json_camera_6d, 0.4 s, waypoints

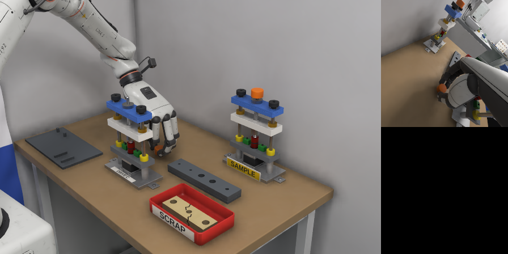R -90 56 1345, 1 91 42, 72 29 -63, 22, tips 22 45 176, 34 89 178, 8 87 177, -14 57 88, -30 57 79. Base. Camera 651, -1 -91 -42
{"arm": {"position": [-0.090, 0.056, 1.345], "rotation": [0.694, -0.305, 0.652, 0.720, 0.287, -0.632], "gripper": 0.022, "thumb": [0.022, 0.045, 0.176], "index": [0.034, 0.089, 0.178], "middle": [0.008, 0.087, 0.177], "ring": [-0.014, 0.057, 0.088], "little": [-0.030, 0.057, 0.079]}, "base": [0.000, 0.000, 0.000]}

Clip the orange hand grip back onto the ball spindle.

{"arm": {"position": [-0.091, 0.043, 1.338], "rotation": [0.695, -0.304, 0.652, 0.719, 0.287, -0.633], "gripper": 0.007, "thumb": [0.024, 0.067, 0.169], "index": [0.031, 0.076, 0.174], "middle": [0.008, 0.076, 0.172], "ring": [-0.014, 0.058, 0.083], "little": [-0.030, 0.058, 0.075]}, "base": [0.000, 0.000, 0.000]}
